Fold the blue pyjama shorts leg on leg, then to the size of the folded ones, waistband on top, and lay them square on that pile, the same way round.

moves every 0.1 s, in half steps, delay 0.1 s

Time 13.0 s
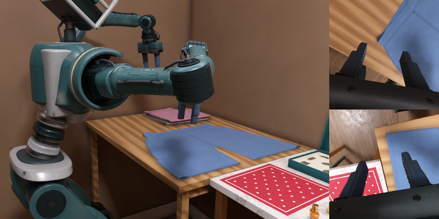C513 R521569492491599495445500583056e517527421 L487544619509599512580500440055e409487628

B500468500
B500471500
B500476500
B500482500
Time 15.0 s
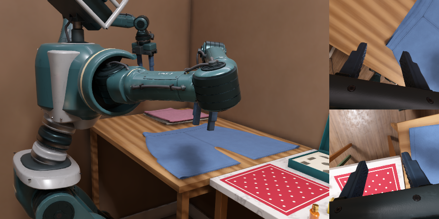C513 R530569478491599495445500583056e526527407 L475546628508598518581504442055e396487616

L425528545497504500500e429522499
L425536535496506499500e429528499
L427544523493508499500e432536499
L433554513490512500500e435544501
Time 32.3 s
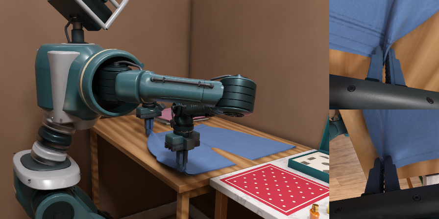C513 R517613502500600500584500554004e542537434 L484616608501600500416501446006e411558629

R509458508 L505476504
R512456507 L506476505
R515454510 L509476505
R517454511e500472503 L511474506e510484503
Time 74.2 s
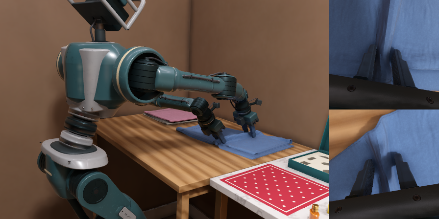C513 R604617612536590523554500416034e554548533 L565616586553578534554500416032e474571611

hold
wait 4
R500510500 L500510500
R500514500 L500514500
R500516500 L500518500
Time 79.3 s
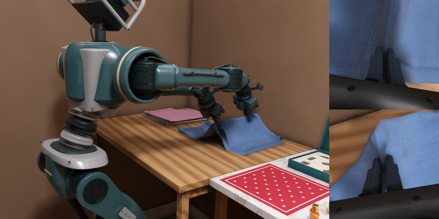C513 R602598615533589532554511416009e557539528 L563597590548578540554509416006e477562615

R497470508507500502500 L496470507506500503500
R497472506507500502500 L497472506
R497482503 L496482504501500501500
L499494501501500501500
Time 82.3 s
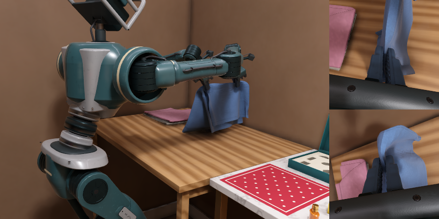C513 R589560636527577558548542423008e556527531 L549560611540571558550536421006e474541629

R490472518508500500500e496486507 L488470517506500503500e491454517
R488470517507500502500 L488468517506500503500e488454514
R488472517507502502500 L488470517506500503500e487454512
R490470518507502502500 L488470517506500503500e486450511
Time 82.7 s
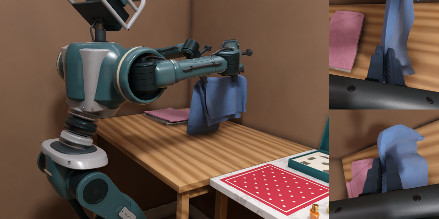C513 R586553640526573563547547425008e554524533 L546553616538569561549541423006e471528633

R490472518507502502500 L487470515506502503500e486456511
R488470519510500502500 L487468515506502503500e484456509
R490470518510500502500 L488470517506500503500e483450505
R491472517507502502500 L490472515506500503500e483452502
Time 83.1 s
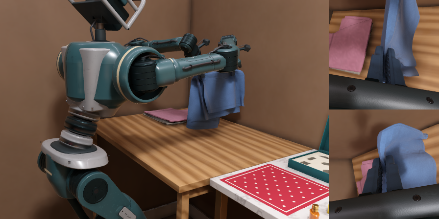C513 R583547644525570567546553428008e553523535 L544547619537567564548545425006e468518635

R491472517507502502500 L488470517506500503500e483456502
R490476515507502502500 L488474514504500502500e486466502
R493480513506502500500 L490478510504500502500e487470501
R495484510506500500500 L493484507e490474498
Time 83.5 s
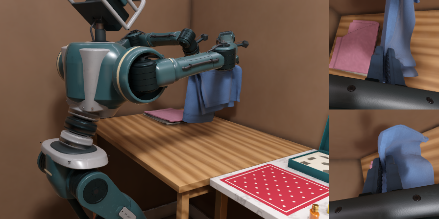C513 R581542647526567570544556430007e552521537 L542541623536565566547549426006e465510636

R497488508 L494486505503500503500e492478497
R498494504 Le494486497
hold
hold
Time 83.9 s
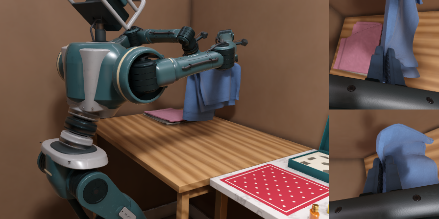C513 R581541648525566571544557431007e551521538 L541540624536565567546550427006e463507635

hold
hold
hold
hold
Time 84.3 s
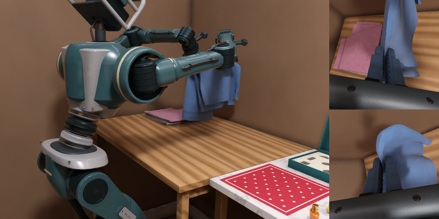C513 R581540648525566571544557431007e551521538 L541540624536565567546550427006e463507635

hold
hold
hold
hold
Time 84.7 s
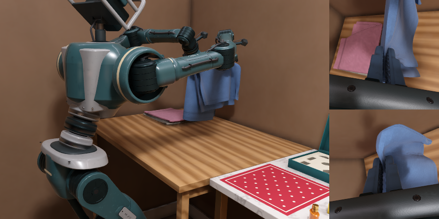C513 R581540648525566571544557431007e551521538 L541540624536565567546550427006e463507635

hold
hold
hold
hold
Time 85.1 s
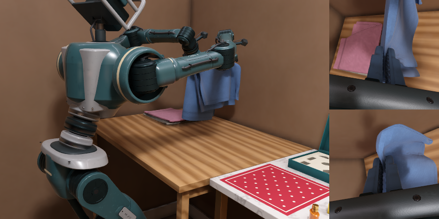C513 R581540648525566571544557431007e551521538 L541540624536565567546550427006e463507635

hold
hold
hold
hold
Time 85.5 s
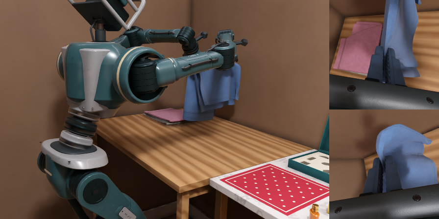C513 R581540648525566571544557431007e551521538 L541540624536565567546550427006e463507635

hold
hold
hold
hold
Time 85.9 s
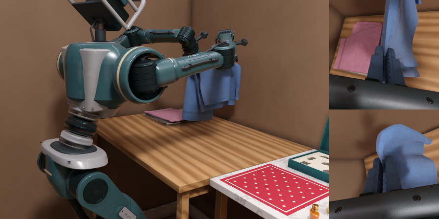C513 R581540648525566571544557431007e551521538 L541540624536565567546550427006e463507635

hold
hold
hold
hold
hold
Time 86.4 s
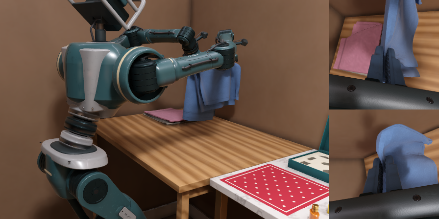C513 R581540648525566571544557431007e551521538 L541540624536565567546550427006e463507635

hold
hold
hold
Le493476493
L500498497e485446481
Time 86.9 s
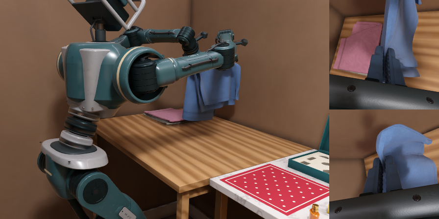C513 R581541648525566571544557431007e551521538 L541540624536565567546550427006e463505634

L502496496501500499500e481432471
Le481430463
L499498496e480432456
L500498494500502500500e482434449
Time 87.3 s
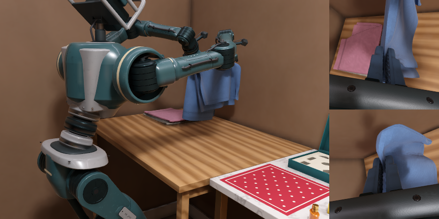C513 R581541648525566571544557431007e551521538 L541540624536564568547550427006e460494629

Le482440443
L500498494e485444437
Le488450432
Le489458433
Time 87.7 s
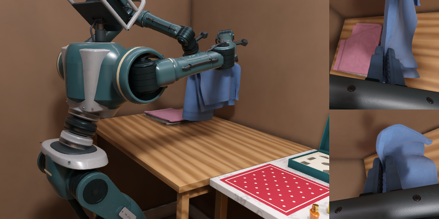C513 R581540648525566571544557431007e551520538 L541540624536564568546550427006e456478613

Le491476456
hold
R501498501
hold
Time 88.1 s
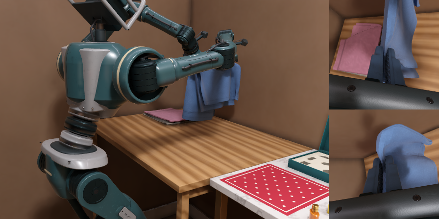C513 R581541648525566571544557431007e551521538 L541540624536565567547550427006e455475608

hold
hold
L500500497
hold
B500504503
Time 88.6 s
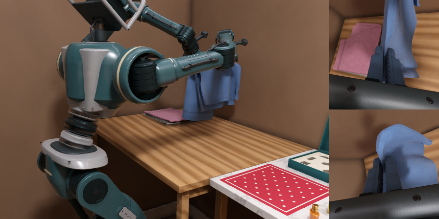C513 R581540648525566571544557431007e551521538 L541540624536565567547550427006e455475608

B501509508
B502515512
B502521516
B502526520
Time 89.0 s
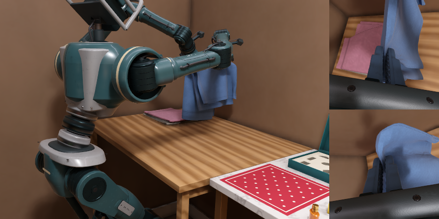C513 R574540658522566572546557432007e548521546 L535540632533565569549550429006e449475613

B502529523
B502532525
B502534527
B503535528
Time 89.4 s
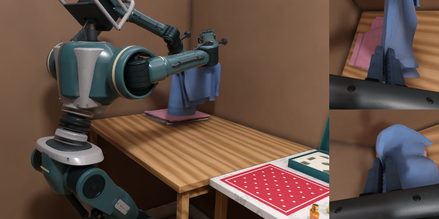C513 R558540676518566573551557436007e541521560 L521540648529565571554550432006e439475622

L499500498500500500500 B503535528
B503534527
B502533526
B502530524
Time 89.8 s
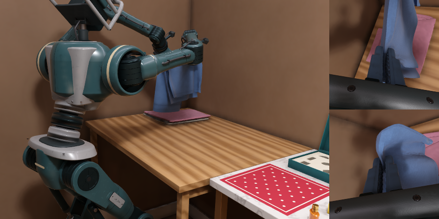C513 R536540698512566574556557440007e529521581 L501540667523565573559550437006e422475634

B502527522
B502522518
B502517514
B501512510
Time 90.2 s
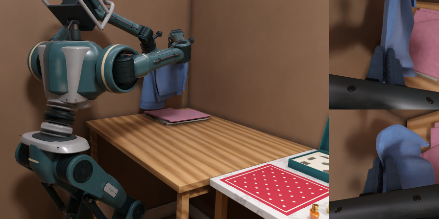C513 R518540714507566575560557444007e516520599 L485540680518565574563550441006e406475643

B500506505
hold
hold
hold
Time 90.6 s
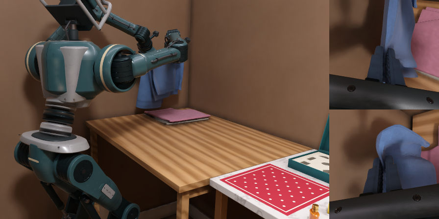C513 R515540715506566575560557444007e515520601 L483540682517565574564550442006e404475644

L499500498
hold
hold
R500500500500500500500 L500500500
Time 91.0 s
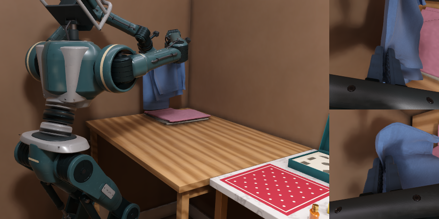C513 R515540715506566575560557444007e515520601 L483540682517565574564550442006e404475644

hold
hold
hold
hold
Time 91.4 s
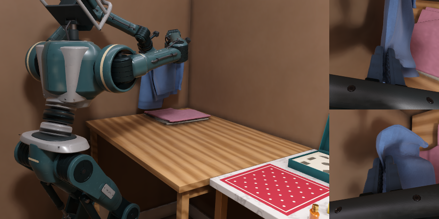C513 R515540715506566575560557444007e515520601 L483540682517565574564550442006e404475644

hold
hold
hold
hold
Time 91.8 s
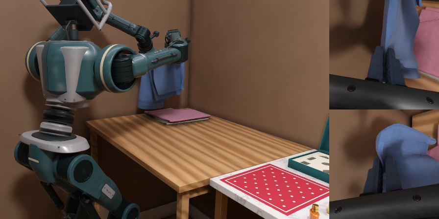C513 R515540715506566575560557444007e515520601 L483540682517565574564550441006e404475644

hold
hold
hold
L499498498
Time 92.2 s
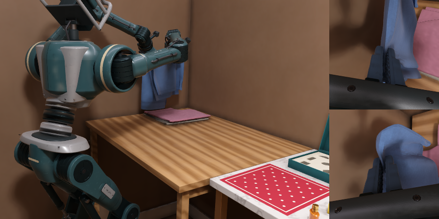C513 R515540715506566575560557444007e515520601 L483540682517565574564550441006e404475644

hold
hold
hold
hold
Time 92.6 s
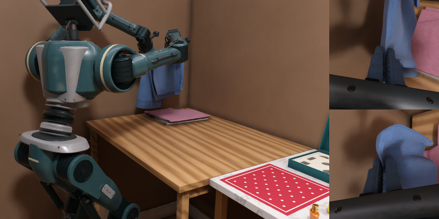C513 R515540715506566575560557444007e515520601 L483540682517565574564550441006e404475644

hold
hold
hold
hold
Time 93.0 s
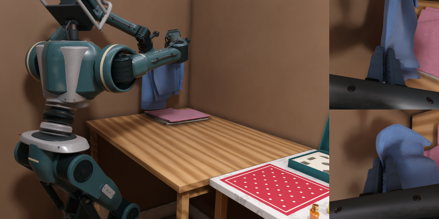C513 R515540715506566575560557444007e515520601 L483540682517565574564550441006e404475644

hold
hold
hold
hold
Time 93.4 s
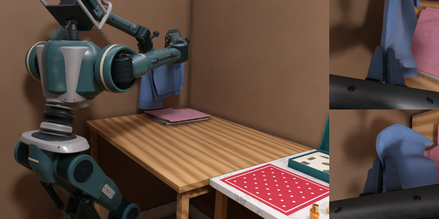C513 R515540715506566575560557444007e515520601 L483540682517565574564550441006e404475644

hold
hold
hold
hold
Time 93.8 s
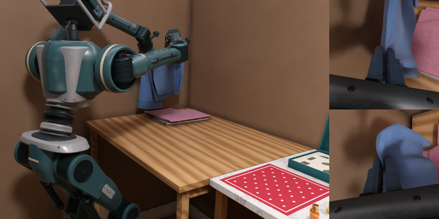C513 R515540715506566575560557444007e515520601 L483540682517565574564550441006e404475644

hold
hold
hold
hold
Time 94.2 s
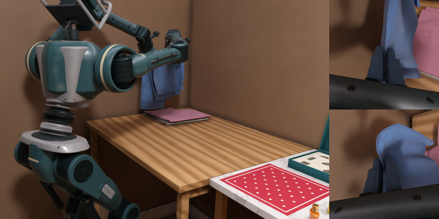C513 R515540715506566575560557444007e515520601 L483540682517565574564550441006e404475644

hold
hold
hold
hold
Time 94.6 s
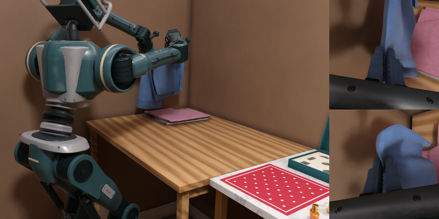C513 R515540715506566575560557444007e515520601 L483540682517565574564550441006e404475644

hold
hold
R502498504503502501500 L500500504503500501500
R504500507506504503500 L500500509504502503500e500506512
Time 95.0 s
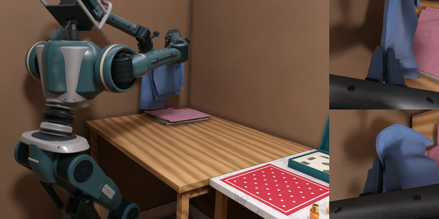C513 R515540716506566575560558444007e515521601 L483540682517564575564551442006e404476644

R504500511506504503500 L500500513505504504500e499510519
R504502511507506505500 L500500516506504506500e500510516
R504500511509506504500 L500500516507504505500e502508508
R507500512509506504500 L501500515507504505500e503506505
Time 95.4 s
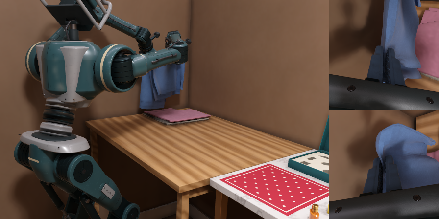C513 R516541718507562578555563445007e515522601 L483540685517562577560555442006e404478648

R508500514512506505500 L501500518508504507500e502506508
R507502517513508507500 L501500522508504507500e502508512
R509502516513508507500 L501500522510506506500e501510515
R507500517513508507500 L501500522510506506500e501512515
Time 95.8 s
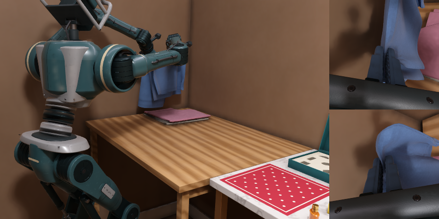C513 R518541721509556582550569448007e515523601 L484540689517559579555561443006e405479649

R507500517513508507500 L501500522508506507500e501512515
R508500519513510507500 L502500524509506509500e501512515
R511500519513510507500 L502500524511506508500e501514515
R510500518513510507500 L502502524511506508500e501514515
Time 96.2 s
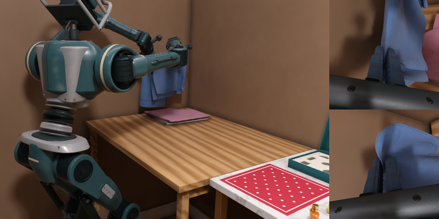C513 R520541725512548587542577452007e514526603 L484541695518553583548568445006e405482654

R510502518513510507500 L500500525511506508500e501512515
R509502520513510507500 L500500525511506508500e500512516
R509502520513510507500 L501502527511506508500e500514516
R510500518514510508500 L502500524511506508500e499514514
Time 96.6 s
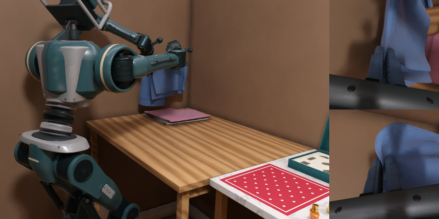C513 R521542729515541590535582456007e513528604 L485541700519549585543574448006e405485657

R510500518514508508500 L501500522509506509500e499514514
R508500519513508507500 L501500522508506507500e499514514
R507500517512508505500 L501500522508504507500e499514514
R509500516510508506500 L500500521510504506500e499514514
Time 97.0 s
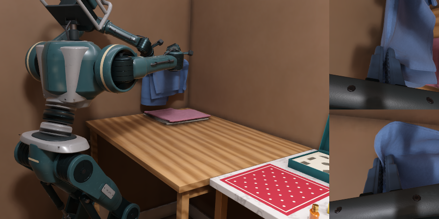C513 R523542733519533592528589463006e510531607 L485541706520543588535580452006e405489661

R508500514510508506500 L501500518510506506500e498512513
R507502512510508506500 L501502518508506507500e498512513
R507502512509506504500 L500500516506504506500e498512513
R507500512509506504500 L500500513505502504500e498512513
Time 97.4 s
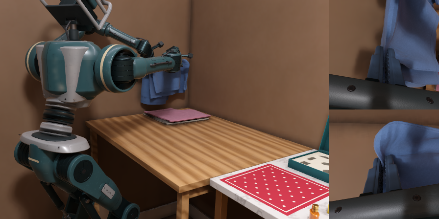C513 R524542736523527594522592468006e507533610 L486542710522539589530584455006e404492664

R506498511507506505500 L500500512506504503500
R505500509506506503500 L500500509506504503500
R503500505 L498500505
L500498500501500502500
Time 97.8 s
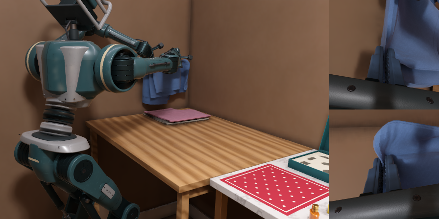C513 R525542738525524594519594471006e505534611 L486542713523537590527586458006e404493665

L499498498
hold
hold
hold
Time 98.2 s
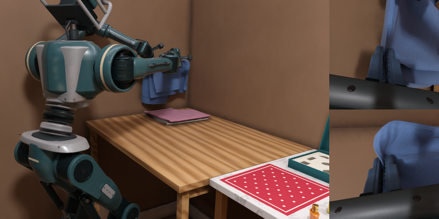C513 R525542738525524594519594471006e505534611 L486542713523537590527587458006e404493665

hold
hold
hold
hold
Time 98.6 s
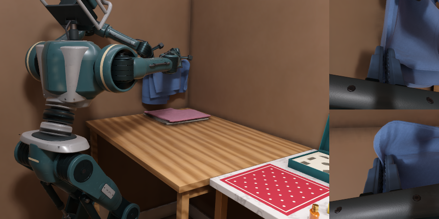C513 R525542738525524594519594471006e505534611 L486542713523537590527587458006e404493665

hold
hold
hold
hold
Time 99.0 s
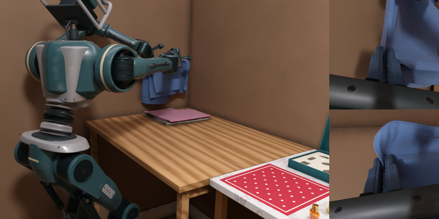C513 R525542738525524594519594471006e505534611 L486542713523537590527587458006e404493665

hold
hold
hold
hold
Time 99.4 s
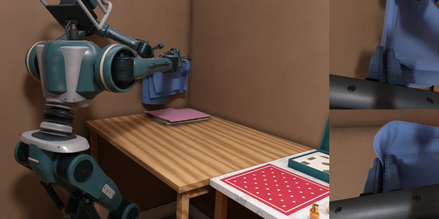C513 R525542738525524594519594471006e505534611 L486542713523537590527587458006e404493665

hold
hold
hold
hold
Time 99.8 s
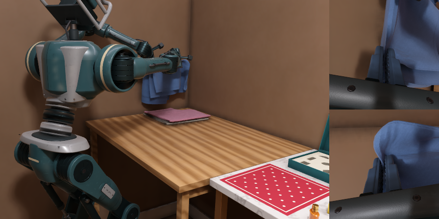C513 R525542738525524594519594471006e505534611 L486542713523537590527587458006e404493665

hold
hold
hold
hold
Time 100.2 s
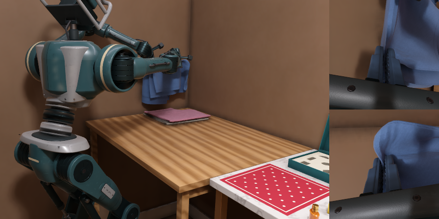C513 R525542738525524594519594471006e505534611 L486542713523537590527587458006e404493665

hold
hold
hold
hold
hold
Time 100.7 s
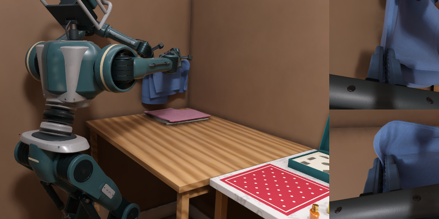C513 R525542738525524594519594471006e505534611 L486542713523537590527587458006e404493665

hold
R503510501 L501512497
R503522501 L501524497e504520511
R503530501497500499500 L499530498e502530520
